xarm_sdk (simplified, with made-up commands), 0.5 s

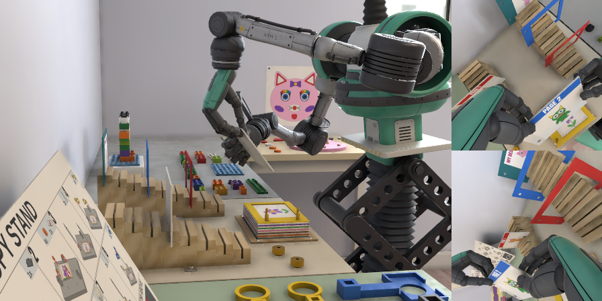R 421 109 196, 7 98 17, 79 5 -61, 5, tips 15 37 125, 21 57 126, 4 57 126, -13 59 121, -27 61 109. L 446 227 239, -60 -4 -80, -80 13 59, 0, tips 15 -41 125, 21 -55 125, 4 -52 125, -12 -50 121, -28 -51 109. Base. Camera 663 1334 391, -17 -97 -17, -99 17 1
right.set_servo_cartesian([420.9, 109.0, 195.6, -74.4, -50.8, -16.0])
right.set_gripper_position(46)
right.move_thumb(15.3, 36.8, 124.9)
right.move_index(21.5, 57.0, 126.1)
right.move_middle(4.3, 57.1, 125.8)
right.move_ring(-12.7, 58.9, 121.4)
right.move_little(-27.4, 60.5, 109.1)
left.set_servo_cartesian([446.4, 226.9, 239.5, 143.7, -6.2, -94.6])
left.set_gripper_position(0)
left.move_thumb(15.1, -40.6, 124.6)
left.move_index(20.7, -54.5, 125.2)
left.move_middle(3.7, -52.0, 124.5)
left.move_ring(-12.5, -49.7, 121.2)
left.move_little(-28.0, -50.9, 109.2)
base.move(0.0, 0.0, 0.0)

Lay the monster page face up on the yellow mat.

right.set_servo_cartesian([421.4, 112.0, 196.8, -74.6, -50.7, -15.9])
right.set_gripper_position(0)
right.move_thumb(16.8, 55.1, 118.8)
right.move_index(20.6, 45.7, 122.3)
right.move_middle(4.3, 50.5, 123.5)
right.move_ring(-12.3, 49.5, 121.1)
right.move_little(-27.4, 50.6, 109.1)
left.set_servo_cartesian([446.3, 226.6, 239.7, 143.6, -6.3, -94.6])
left.set_gripper_position(4)
left.move_thumb(14.1, -49.1, 121.1)
left.move_index(20.7, -49.6, 123.2)
left.move_middle(4.2, -49.5, 123.0)
left.move_ring(-12.3, -48.8, 120.8)
left.move_little(-27.9, -50.9, 109.2)
